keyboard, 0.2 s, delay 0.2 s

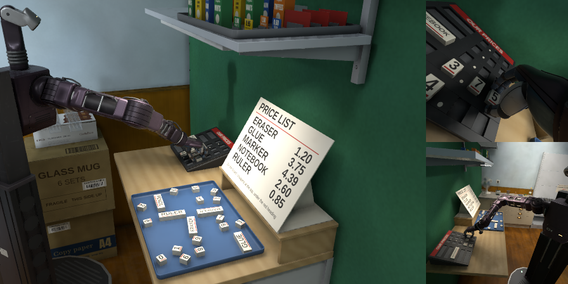R -57 709 1450, 23 97 9, 91 -24 34, 31, tips 12 17 105, 20 60 106, 5 60 105, -9 36 47, -18 35 43. Base. Camera 758, 0 40 92, 100 -1 0

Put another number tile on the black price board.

> a4 r18 s3 thumb 0 1 0 index 0 2 0 ring 0 0 1 little 0 0 1
